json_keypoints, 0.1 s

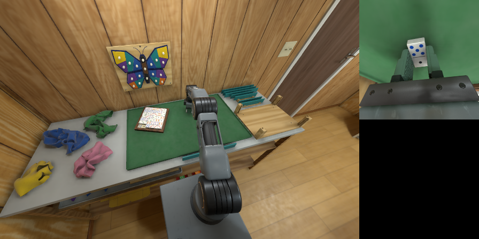R 657 -127 28, 0 0 -100, -89 46 0, 27. Base. Camera 16 144 689, 64 -19 -75, -28 -96 0
{"arm": {"points": [657.3, -126.7, 148.3, 678.1, -137.5, 28.3, 636.4, -116.2, 28.3]}, "base": [0.0, 0.0, 0.000]}

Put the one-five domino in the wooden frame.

{"arm": {"points": [657.2, -126.7, 156.2, 675.0, -135.9, 36.2, 639.6, -117.8, 36.2]}, "base": [0.1, 0.0, 0.000]}
